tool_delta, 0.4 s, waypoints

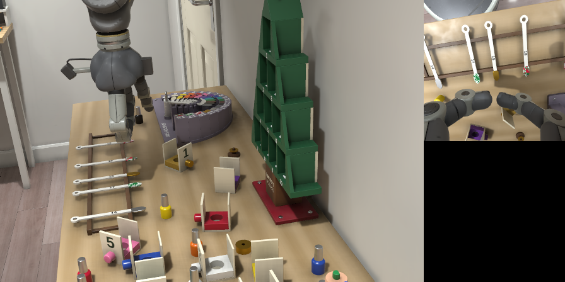R -190 410 960, 1 100 1, 0 -1 100, 6, tips 0 -16 158, 30 124 157, 0 13 160, -30 123 159. Camera 513, -2 41 91, 100 6 0

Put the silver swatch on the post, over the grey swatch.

R531389508501501483500t500500500i500500500m500500500r500503497
